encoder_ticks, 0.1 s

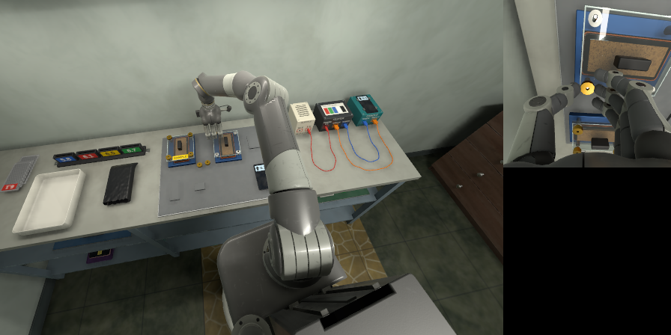R joints 16 73 41 58 -66 73 -167, 776 40 71, 0 0 -100, -99 17 0, 23, tips 0 -24 176, 30 21 178, 0 23 178, -30 21 178. Torso joints 858. Camera 5 131 893, 50 -20 -84, -36 -93 0
2227,2884,2516,2709,1302,2881,144,23,0,-24,176,30,21,178,0,23,178,-30,21,178,858

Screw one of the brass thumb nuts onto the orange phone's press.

2227,2884,2515,2710,1302,2881,139,8,0,-19,174,30,19,177,0,20,177,-30,21,178,858
